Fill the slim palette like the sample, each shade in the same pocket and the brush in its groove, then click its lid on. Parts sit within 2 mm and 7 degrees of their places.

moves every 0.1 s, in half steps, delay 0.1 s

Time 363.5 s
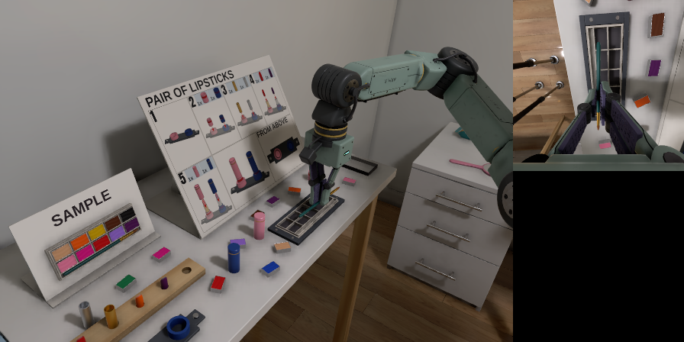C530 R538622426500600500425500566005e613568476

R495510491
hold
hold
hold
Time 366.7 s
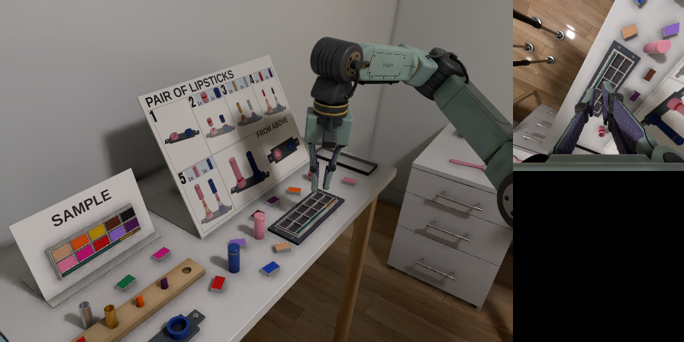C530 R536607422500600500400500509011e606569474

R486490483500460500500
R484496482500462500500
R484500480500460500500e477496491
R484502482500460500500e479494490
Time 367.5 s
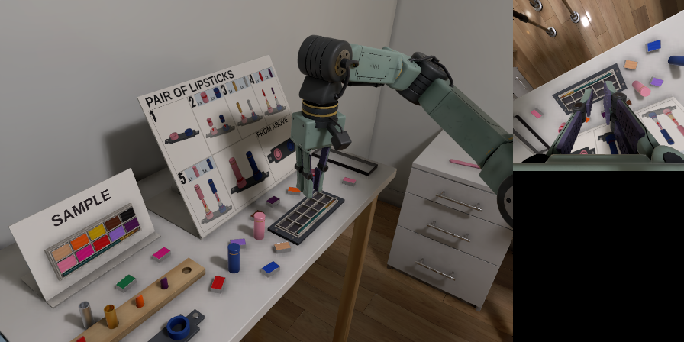C530 R529607414500600500412500453019e594570471

R481504478500460502500e475502489
R481506478500460500500
R481506478500460500503e474500487
R481506478500462500500e479498488
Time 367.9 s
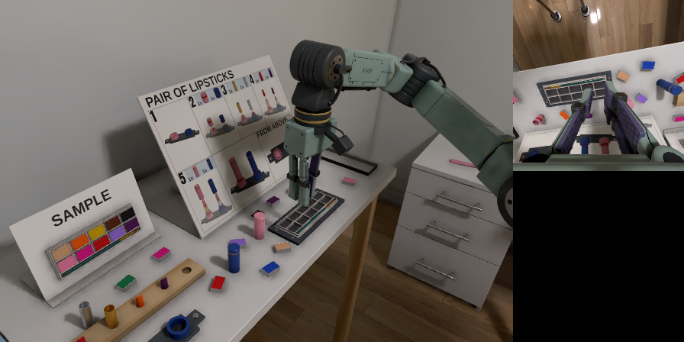C530 R526607410500600500427500431019e590571469

R481504478500460500500e474502487
R481506478500460500500
R482508480500460500503e479502488
R484508480500460500500e483498488
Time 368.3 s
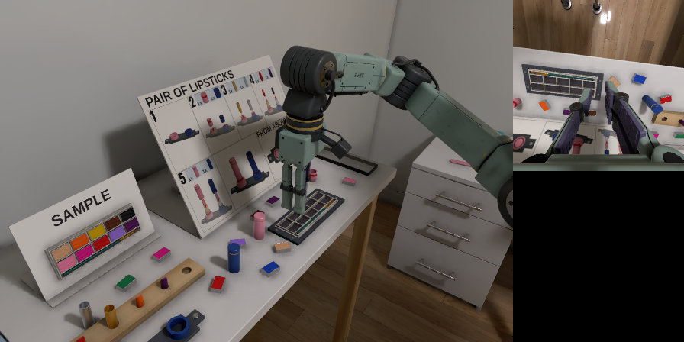C530 R522609406500600500450500414022e585571466

R484508480500460502500
R484514482500460502500
R486518483500460500500e485506494
R488520487500462500500e489504495
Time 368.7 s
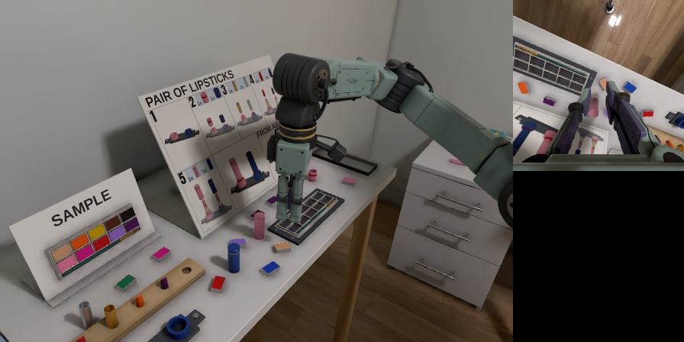C530 R519611402500600500477500403025e580572464

R491524489500462500500e490512497
R493532491500462500500
R495536493500462500500
R498538496500466500500
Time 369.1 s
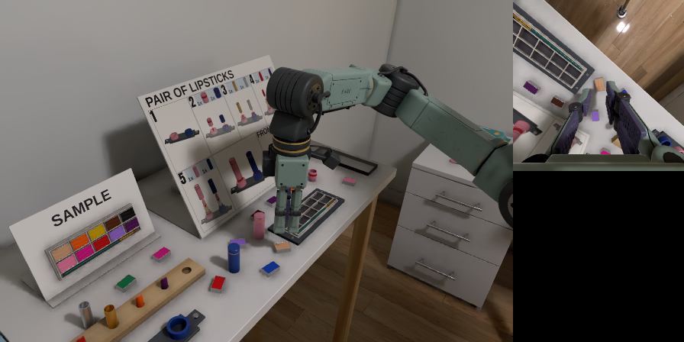C530 R516616399500600500505500400025e578575462

R500536500500472500500
R500526500498484500500
R500512500
hold
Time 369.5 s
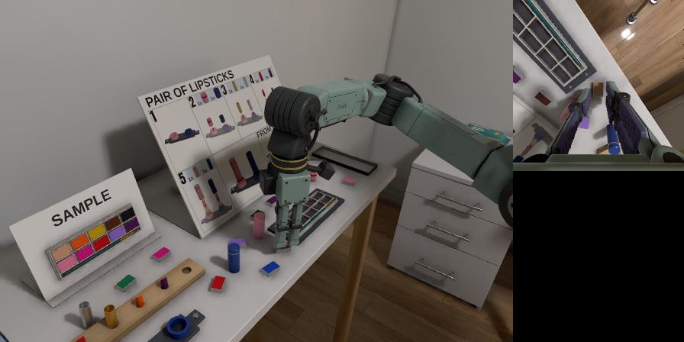C530 R516623399500600500525500403025e577580464

hold
hold
R500512500502498500500
R502524502
R502524500
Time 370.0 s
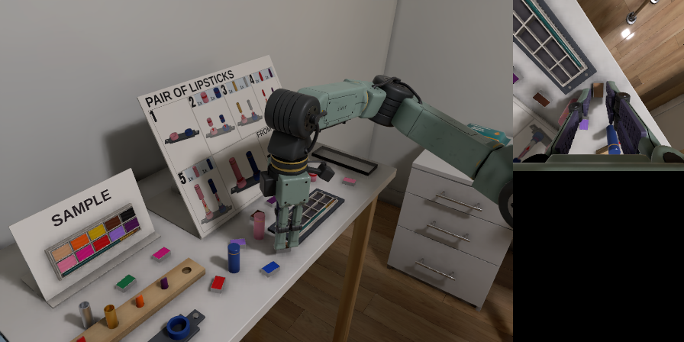C530 R516624399500600500525500403025e577581464

R500516500
R500508500
hold
hold
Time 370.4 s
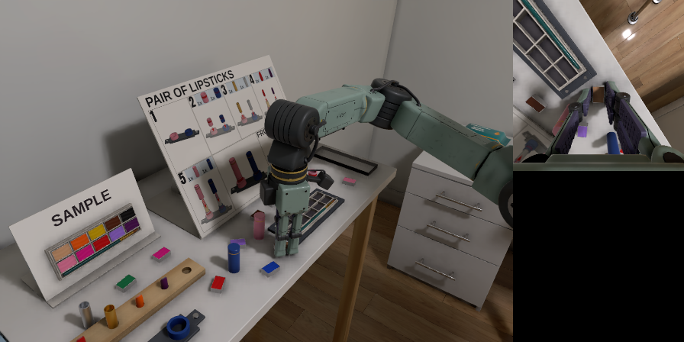C530 R516628399500600500525500403025e577582464

R500500500500500500490
hold
hold
hold
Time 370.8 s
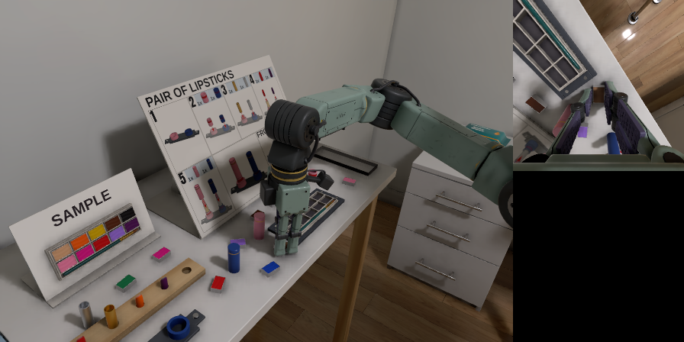C530 R516628399500600500525500403019e577583464

hold
hold
R500484500500508500500
R500466500500518500500
R500454500500528500500
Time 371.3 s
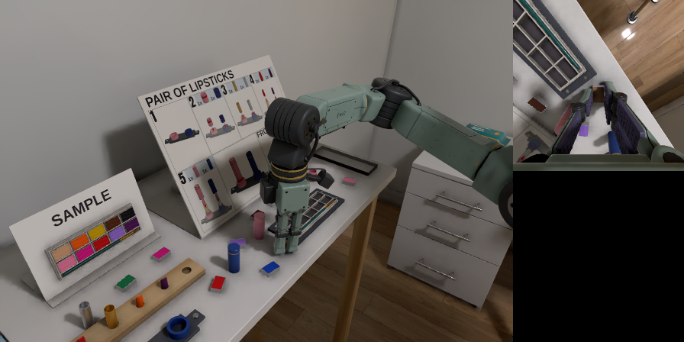C530 R516626399500600500522500402019e577582464

R500454498500534500500
R500456500500538500500
R500458500500538500500
R500458502500538500500
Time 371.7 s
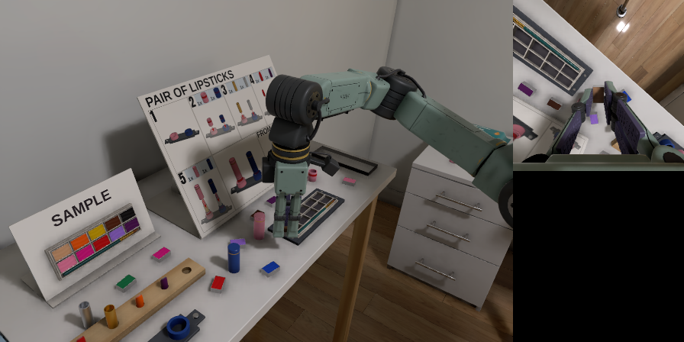C530 R516617399500600500497500400019e577576463

R500460500500538500500
R500464502500536500500
R501470506500536500500
R501476508500536500500
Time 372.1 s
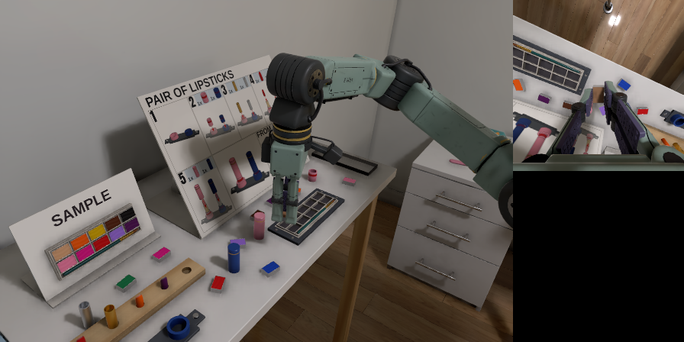C530 R516609399500600500470500404019e578569461

R501482510500538500500
R501486512500538500500
R502488514500536500500
R502490516500538500500
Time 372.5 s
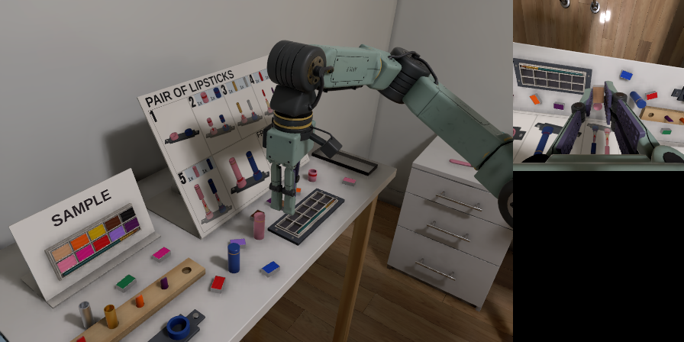C530 R517605401500600500446500416019e581565461

R502492516500538500500
R504494516500538500500
R504496516500538500500
R502498518500538500500
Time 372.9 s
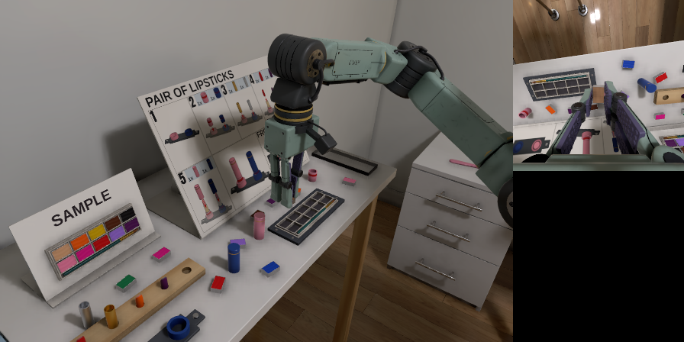C530 R517603405500600500422500437019e585561462

R502498518500536500500
R502500520500538500500
R504500518500538500500
R504502518500538500500e513500509
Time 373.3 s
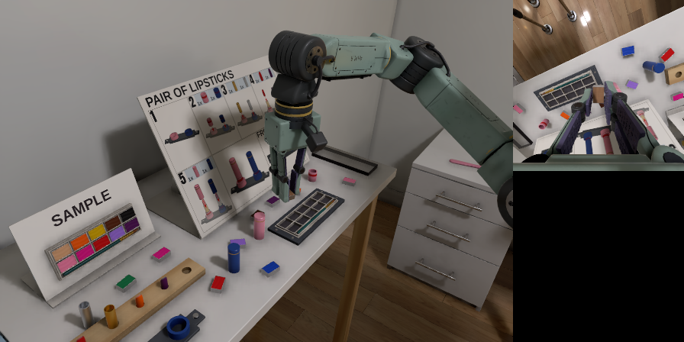C530 R518603408500600500410500457019e587560462

R502504518500538500500e505514511
R502506518500538500500e507512511
R502506516500538500500e511502507
R504508514500538500500
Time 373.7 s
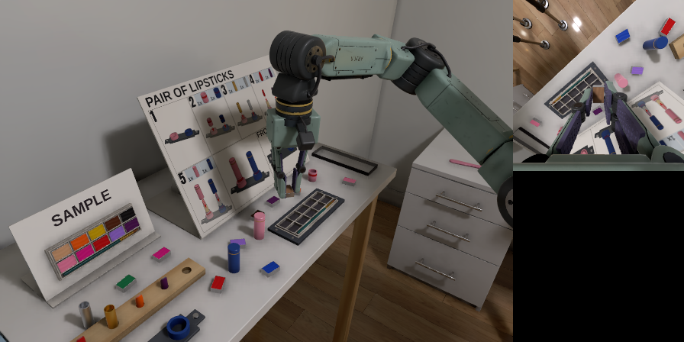C530 R518604412500600500401500483019e589561464

R504510514500538500500
R502514514500538500500
R501516512500536500500e505510507
R501520510500536500500e499526512
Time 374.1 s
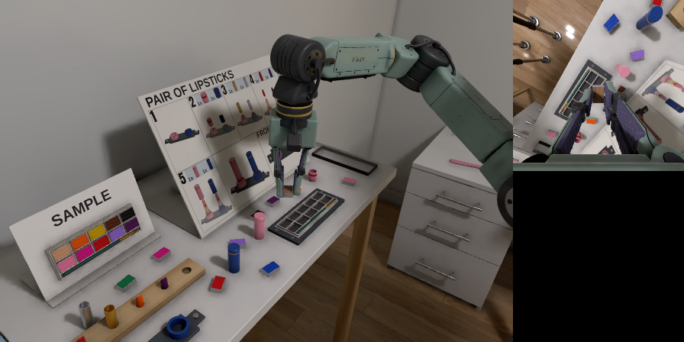C530 R519606415500600500401500511019e592560465

R501526508500538500500e499524512
R501532506500538500500
R500538502500536500500
R500542500500536500500
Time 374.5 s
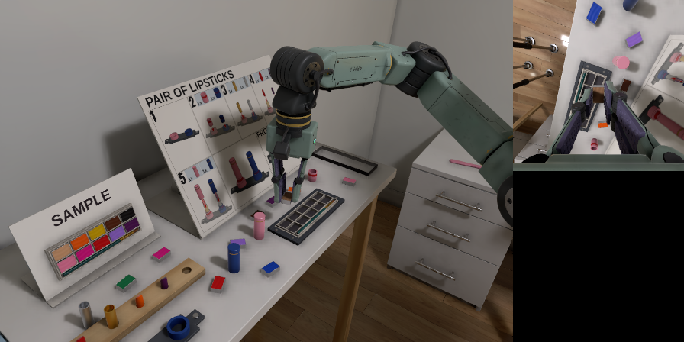C530 R519613416500600500408500540019e593564467

R500544500500536500500
R500540500500534502500e499522508
R500532500500528500500e493536511
R500522500500516500500e493530509
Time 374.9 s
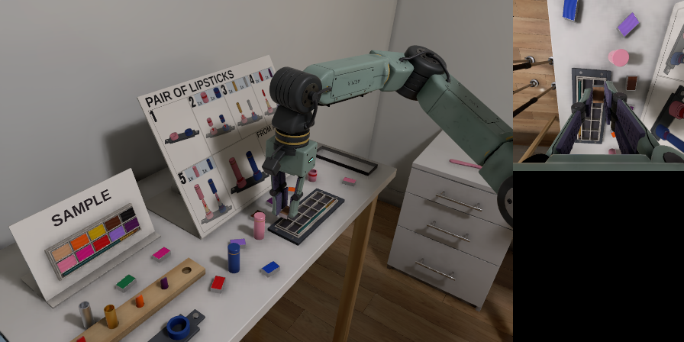C530 R519622416500600500421500561019e592568469

hold
R500504500
R500502500
hold
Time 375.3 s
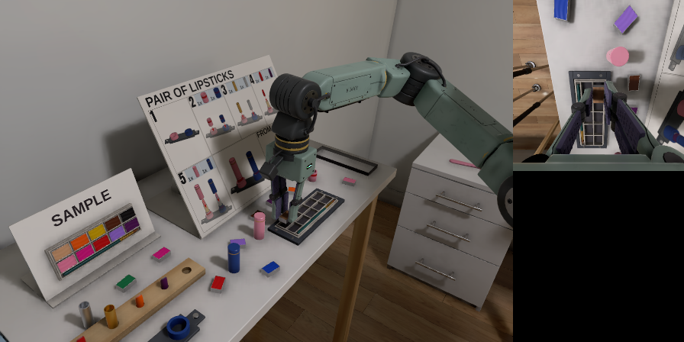C530 R519623416500600500422500563019e592570469

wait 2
R500508500
R498514498
R498518498
R498514498500500500510
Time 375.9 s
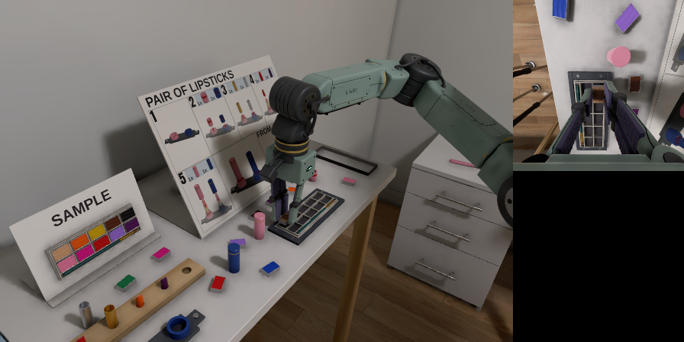C530 R519625416500600500422500563019e592570470

R500508500500500500505
hold
hold
hold
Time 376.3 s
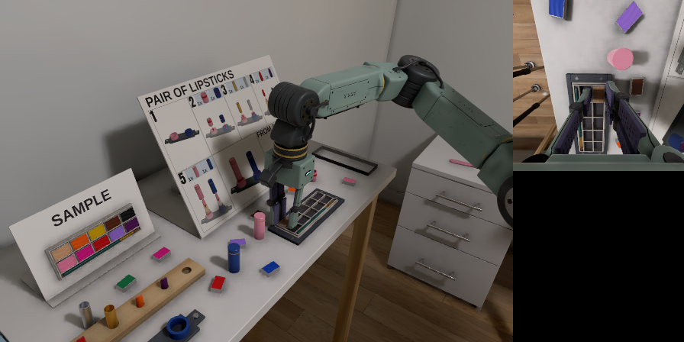C530 R519627416500600500422500563024e591571470

hold
R500478500500508500500
R500454502500516500500
R500440504500526500500
R503442510500534500500
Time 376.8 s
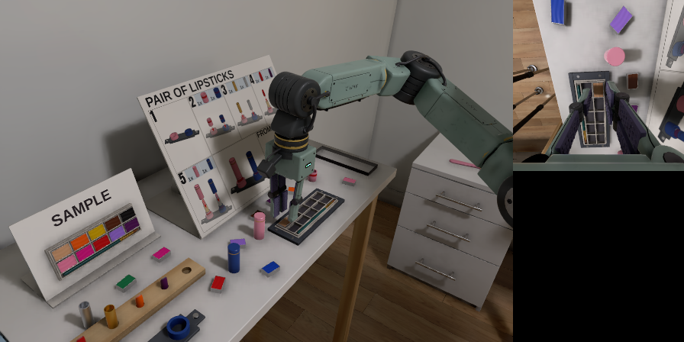C530 R519621416500600500427500568024e592569469

R506456519500538500500
R509474529500538500503
R513492541500538500500
R515506547500538500503
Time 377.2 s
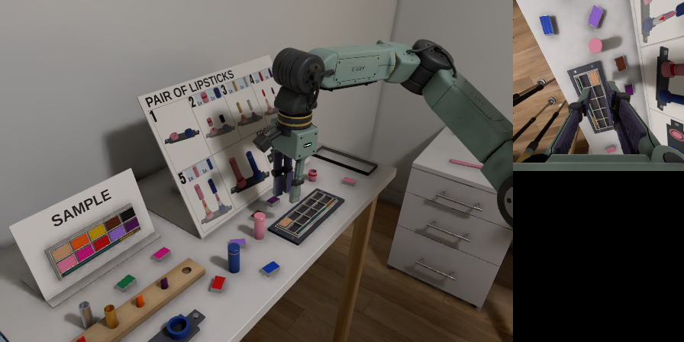C530 R520613421500600500448500585027e596562468

R516514551500538500500e531524523
R516514553500538500500e527536525
R516516553500538500500
R518516554500540500503
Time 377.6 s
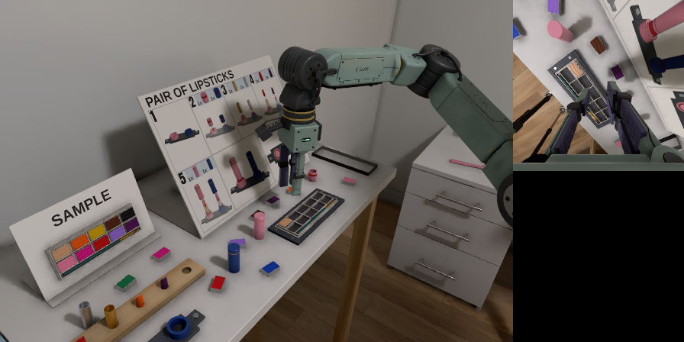C530 R523615432500600500473500596028e602566472

R518516554500540500500
R516518555500540500500
R516518553502540500500
R515518547502538500500
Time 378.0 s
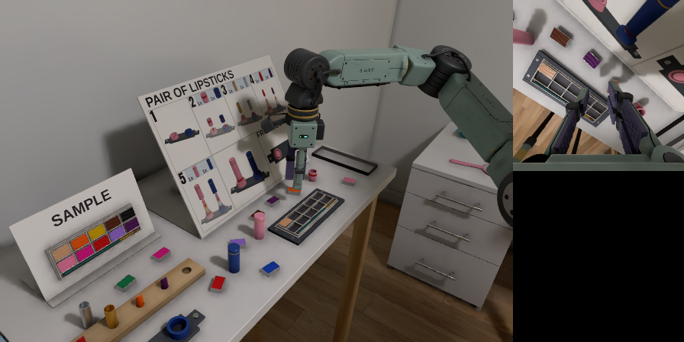C530 R527619444499600500506500600031e612567475

R510522533500530498500
R504522516500518500500
R501518506500510500500
R502508500
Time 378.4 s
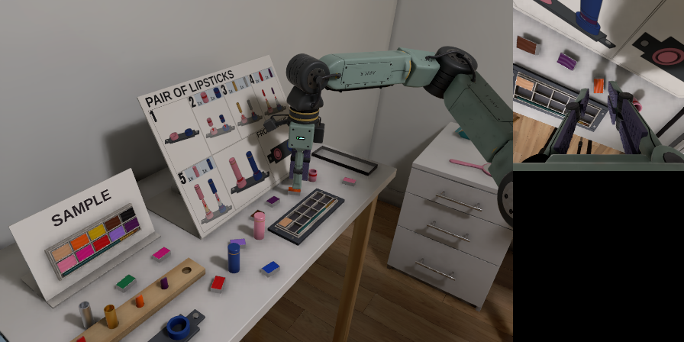C530 R529623449500600500521500598031e615568476

R500504500
hold
hold
hold
R500510498
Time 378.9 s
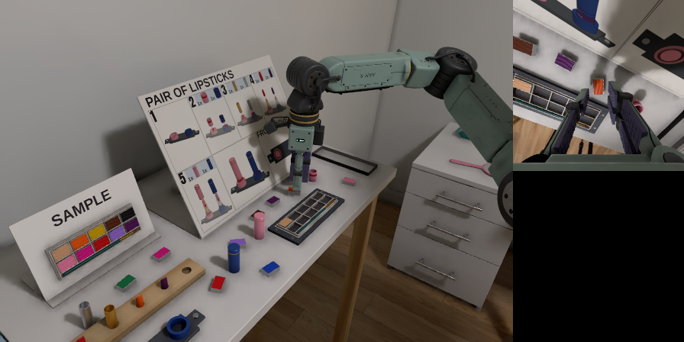C530 R529624449500600500522500598031e615568476

R500520498500498500496
R500522498
R500516500
hold
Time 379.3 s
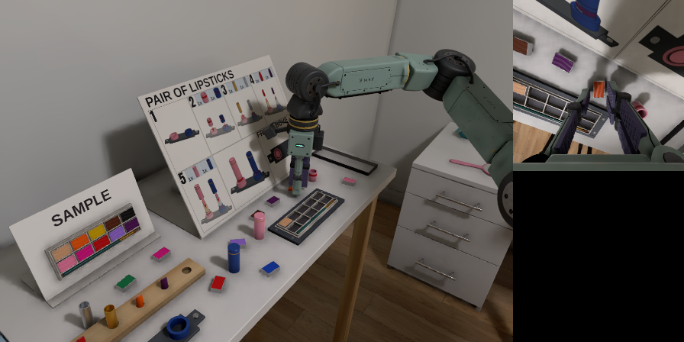C530 R529627448500600500521500598027e614569477

R500504500
R500500500500500500488
R500500500
hold
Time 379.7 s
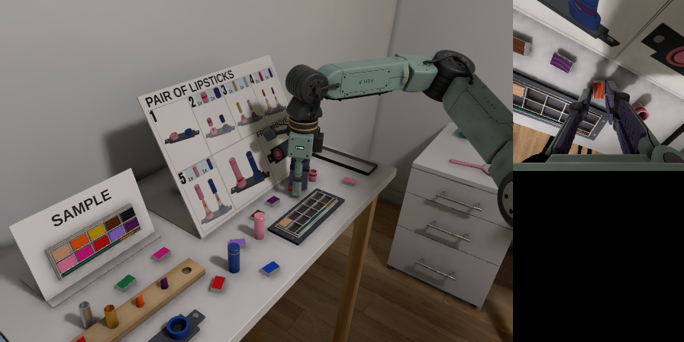C530 R529628448500600500521500598021e614570477

hold
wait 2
R500478500500492500500
R500454500500484500500
R500440498500474500500
